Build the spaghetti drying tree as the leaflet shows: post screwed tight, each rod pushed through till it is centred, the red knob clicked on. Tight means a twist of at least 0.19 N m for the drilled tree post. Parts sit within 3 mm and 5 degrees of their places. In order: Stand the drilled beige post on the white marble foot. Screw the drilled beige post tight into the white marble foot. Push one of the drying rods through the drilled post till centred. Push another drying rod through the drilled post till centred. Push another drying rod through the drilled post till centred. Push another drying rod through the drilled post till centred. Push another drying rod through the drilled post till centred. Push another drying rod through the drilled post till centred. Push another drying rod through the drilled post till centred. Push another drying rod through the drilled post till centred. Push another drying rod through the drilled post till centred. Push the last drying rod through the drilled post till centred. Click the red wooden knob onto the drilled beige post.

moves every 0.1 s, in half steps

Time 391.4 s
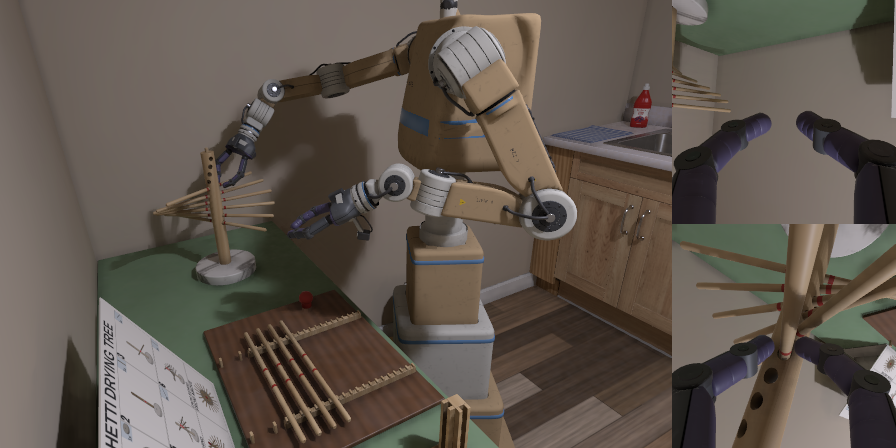C523 R410593559452573452585526455017t500483646i500516647e496532611 L472591462412544516488511401018t500517646i500483647e589576435

hold
R504494500
R509482501
R513464501
R521446505
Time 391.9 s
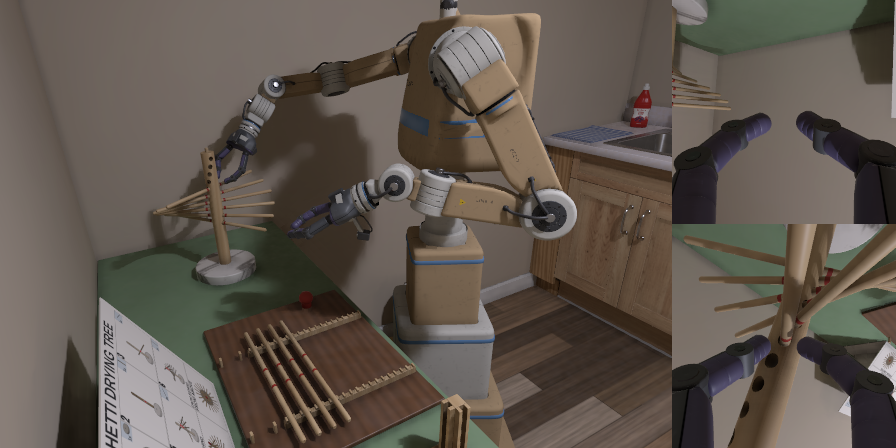C523 R412588559452573452585526455019t500482646i500518647e496531613 L472591462412544516488511401018t500517646i500483647e589576435

R525436510
R520456507
hold
hold
hold
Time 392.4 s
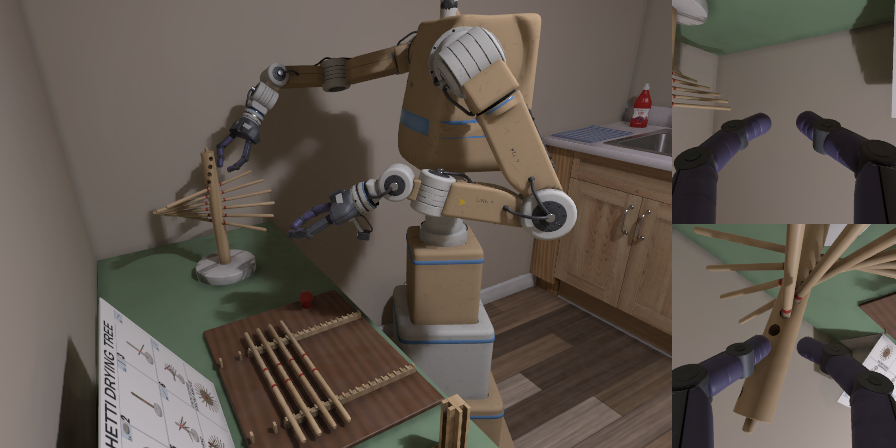C523 R415581560452573452585526455019t500482646i500518647e497528618 L472591462412544516488511401018t500517646i500483647e589576435

R502496499
hold
R499508496501502497500
R492530490507504495500
R487540488510506494500
R488538490509506496500
